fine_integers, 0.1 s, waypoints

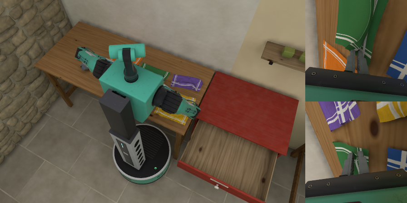R 480 39 823, 70 3 -71, -71 -4 -70, 12. L 476 285 824, 71 3 -70, -70 -5 -71, 6. Base. Camera -536 -533 2385, 43 29 -85, 51 -86 -4
47987,3881,82278,-18111,17079,-7063,1175,47552,28474,82354,-18060,16964,-7227,602,0,0,0

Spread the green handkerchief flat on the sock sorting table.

48216,3959,82454,-18082,17110,-7049,872,47747,28588,82587,-18080,16987,-7295,1082,26,18,4
